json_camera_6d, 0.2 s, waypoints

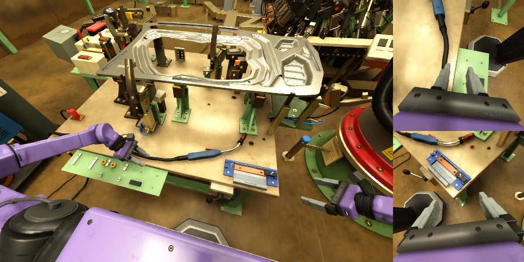R 424 219 550, -42 7 90, 75 -52 40, 94. L -245 133 699, 60 59 54, -23 78 -58, 39. Base. Head 14 53. Camera 706, 0 -60 -80
{"right": {"position": [0.424, 0.219, 0.550], "rotation": [-0.501, -0.849, -0.168, 0.754, -0.524, 0.395], "gripper": 0.094}, "left": {"position": [-0.245, 0.133, 0.699], "rotation": [0.761, -0.227, -0.607, -0.234, 0.778, -0.583], "gripper": 0.039}, "base": [0.000, 0.000, 0.000], "head": [0.243, 0.924]}

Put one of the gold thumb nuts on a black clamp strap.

{"right": {"position": [0.424, 0.219, 0.550], "rotation": [-0.502, -0.849, -0.168, 0.754, -0.524, 0.395], "gripper": 0.094}, "left": {"position": [-0.319, 0.131, 0.706], "rotation": [0.762, -0.226, -0.607, -0.235, 0.777, -0.584], "gripper": 0.039}, "base": [0.000, 0.000, 0.000], "head": [0.243, 0.924]}
